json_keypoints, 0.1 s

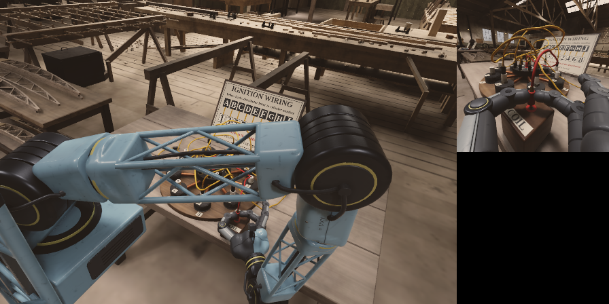R 464 -230 953, 75 66 0, 66 -75 0, 5, tips 0 -17 156, 30 95 176, 0 11 159, -30 99 175. Base. Camera -121 -454 1621, 75 35 -56, 46 -88 6
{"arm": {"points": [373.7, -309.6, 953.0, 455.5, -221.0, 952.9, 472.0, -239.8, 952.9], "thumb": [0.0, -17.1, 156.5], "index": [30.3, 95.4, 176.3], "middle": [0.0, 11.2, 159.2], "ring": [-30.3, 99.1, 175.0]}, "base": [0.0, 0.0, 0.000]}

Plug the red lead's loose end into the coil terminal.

{"arm": {"points": [373.7, -309.8, 949.0, 457.2, -223.1, 948.7, 470.4, -238.1, 948.8], "thumb": [0.0, -2.5, 148.2], "index": [30.3, 95.3, 176.4], "middle": [0.0, -12.9, 143.2], "ring": [-30.3, 99.0, 175.1]}, "base": [-0.1, 0.0, 0.000]}
